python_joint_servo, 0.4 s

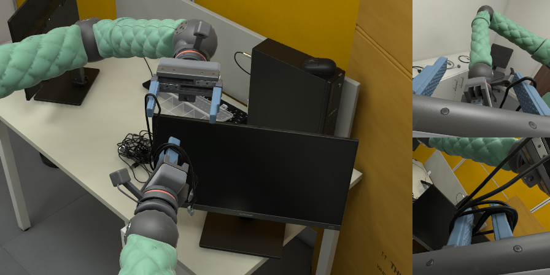R joints 105 36 -111 128 -69 -20 -81, 587 158 599, 11 99 4, 46 -8 89, 26. L joints 62 59 -44 123 146 -47 -47, 612 124 716, -10 -99 -7, -99 10 4, 96. Torso joints 827. Camera 638 -735 1373, 1 77 -64, 100 -1 1
right.servo_j([1.826, 0.620, -1.934, 2.241, -1.203, -0.352, -1.419])
right.gripper.move(0.026)
left.servo_j([1.087, 1.024, -0.767, 2.140, 2.547, -0.826, -0.821])
left.gripper.move(0.096)
torso.move(0.827)

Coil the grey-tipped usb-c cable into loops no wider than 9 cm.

right.servo_j([1.971, 0.562, -2.092, 2.241, -1.254, -0.489, -2.063])
right.gripper.move(0.028)
left.servo_j([1.025, 1.026, -0.757, 2.148, 2.548, -0.816, -0.686])
